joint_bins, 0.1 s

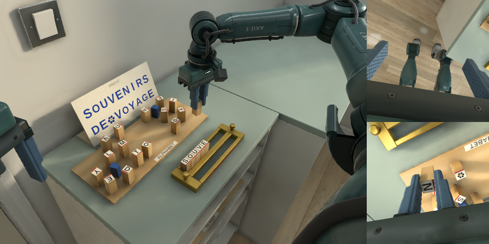R joints 115 77 -118 106 -85 85 54, 407 -407 109, -1 0 -100, 45 90 0, 19. L joints 118 25 -97 85 115 -97 60, 471 94 284, 0 0 -100, 0 -100 0, 110. Torso joints 357. Base. Camera 226 162 558, 27 -70 -66, -92 -39 3

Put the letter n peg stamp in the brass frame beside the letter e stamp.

131 130 126 135 128 129 95 35 128 128 128 128 128 128 128 255 128 128 128 128
